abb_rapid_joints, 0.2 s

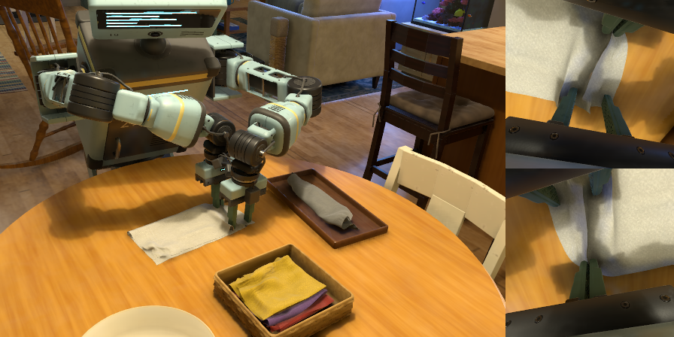R joints 140 1 -112 97 101 -67 83, 444 55 15, 4 1 -100, 14 -99 0, 2. L joints 125 19 -97 85 95 -84 -106, 545 65 15, -7 -2 -100, -16 99 -1, 40. Torso joints 293. Base. Camera 1450 -469 717, -75 47 -47, 51 86 5
T_ROB_R: MoveAbsJ [139.8,1.3,-112.2,97.4,101.2,-66.8,83.1], vmax, fine, tool0;
T_ROB_R: g_MoveTo 2.4;
T_ROB_L: MoveAbsJ [125.0,19.4,-97.1,85.3,95.4,-84.0,-105.6], vmax, fine, tool0;
T_ROB_L: g_MoveTo 40.1;
Set_torso [292.8];
Set_base [0.0,0.0,0.0];

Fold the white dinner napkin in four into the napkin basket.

T_ROB_R: g_MoveTo 3.2;
T_ROB_L: MoveAbsJ [124.6,19.8,-97.1,85.5,95.2,-83.6,-105.7], vmax, fine, tool0;
Set_base [0.0,-0.1,0.0];
